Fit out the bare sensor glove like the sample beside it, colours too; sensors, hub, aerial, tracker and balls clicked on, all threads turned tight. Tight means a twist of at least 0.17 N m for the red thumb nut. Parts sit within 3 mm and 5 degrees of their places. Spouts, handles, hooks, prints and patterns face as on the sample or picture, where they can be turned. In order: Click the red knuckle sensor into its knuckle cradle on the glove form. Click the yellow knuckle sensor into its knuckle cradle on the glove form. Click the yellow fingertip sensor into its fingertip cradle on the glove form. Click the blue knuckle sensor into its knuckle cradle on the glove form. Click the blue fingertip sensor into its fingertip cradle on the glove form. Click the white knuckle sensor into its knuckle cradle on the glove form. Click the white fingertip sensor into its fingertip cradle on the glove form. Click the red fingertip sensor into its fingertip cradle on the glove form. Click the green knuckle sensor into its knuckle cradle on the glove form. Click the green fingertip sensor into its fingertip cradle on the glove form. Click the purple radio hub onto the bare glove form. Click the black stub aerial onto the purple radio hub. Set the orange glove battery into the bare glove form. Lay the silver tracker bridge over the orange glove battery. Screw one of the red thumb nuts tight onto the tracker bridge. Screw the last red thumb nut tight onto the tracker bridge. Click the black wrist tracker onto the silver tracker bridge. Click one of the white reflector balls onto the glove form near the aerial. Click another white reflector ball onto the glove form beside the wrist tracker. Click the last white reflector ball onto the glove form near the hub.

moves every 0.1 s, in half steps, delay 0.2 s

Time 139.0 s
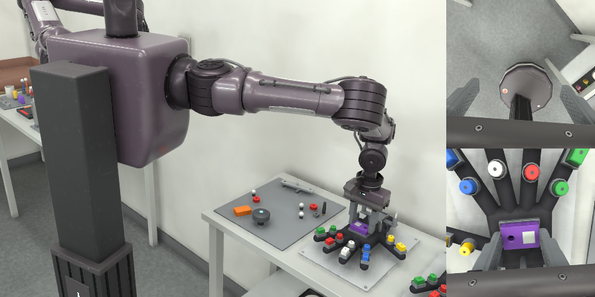C524 R599672495500600500431500572048e566564441 L429611606500600500599500487110e362526577

R498504499501500498505
hold
R498502499500500500500
R498492499
R497480498
R497478498
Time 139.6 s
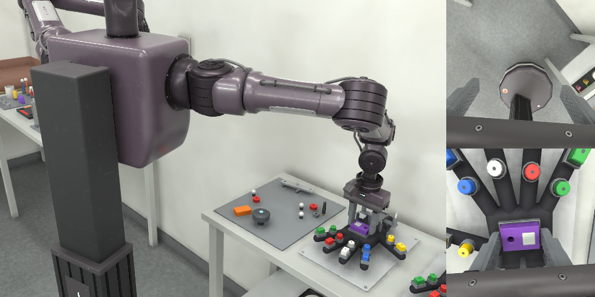C524 R600673495500600500431500572053e566564441 L430611606500600500599500487110e362526577

R497486498
hold
R497498501
R497498501500500500460
R497498501500500500460
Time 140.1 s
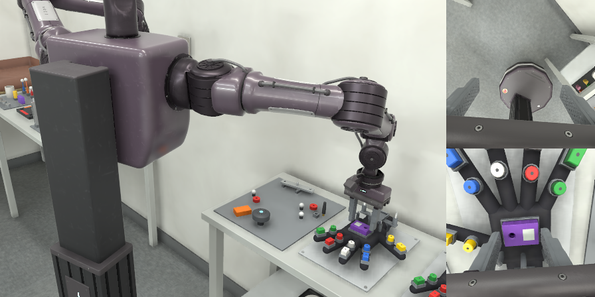C524 R599670495500600500431500572053e566564439 L429611606500600500599500487110e362526577

R497498498500500500460
R497498498
R498498499500500500460
R497498501500500500469
hold
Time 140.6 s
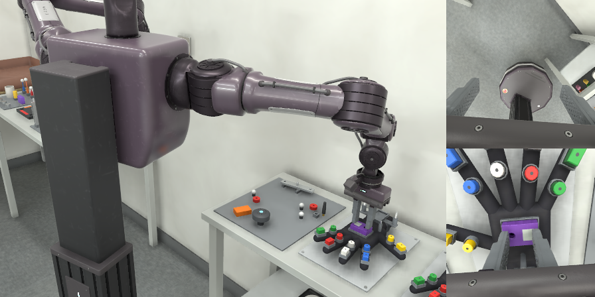C524 R599670495500600500431500572016e566564439 L429611606500600500599500487110e362526577

hold
hold
R498504499
R498512499
R498522499
R498532499
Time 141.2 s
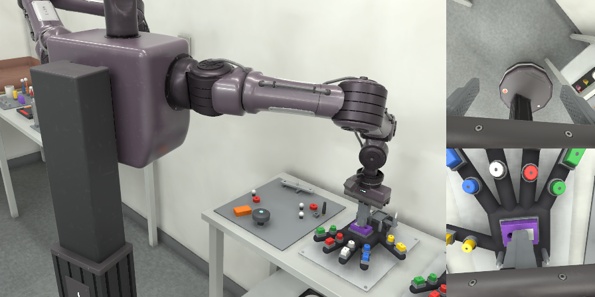C524 R599671495500600500431500572000e566564440 L429611606500600500599500487110e362526577

R498534499
hold
R498520496
R498504496
R497502498
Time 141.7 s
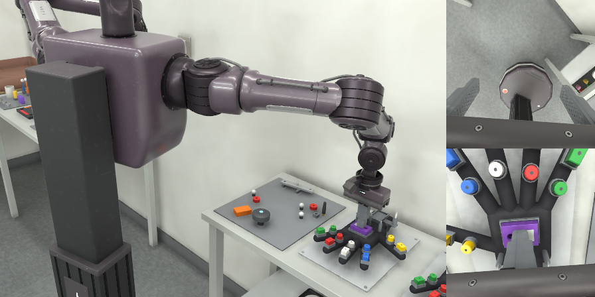C524 R599671495501600500431501572000e566564441 L428611606501600500599499487110e363526577

hold
hold
hold
R496480502500504500500
R494462510500510500500
